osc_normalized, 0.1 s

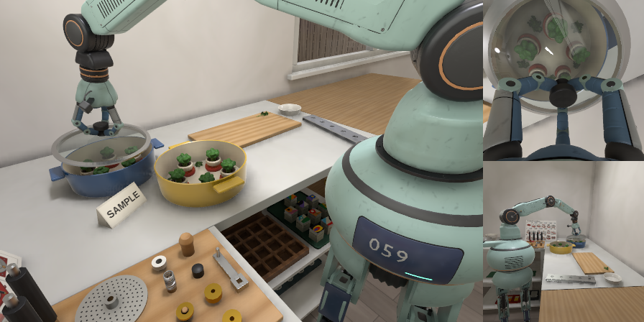R 165 -725 135, 6 -24 -97, 25 -94 25, 17, tips 0 -19 131, 14 7 134, -14 6 133. Base. Camera 481 -28 395, -71 -52 -48, -57 82 -4

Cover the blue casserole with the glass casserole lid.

[-0.005, -0.002, -0.020, 0.048, 0.010, 0.000, 0.97, 0.000, 0.000, 0.000, 0.000, 0.000, 0.000, 0.000, 0.000, 0.000, 0.000, 0.000, 0.000]
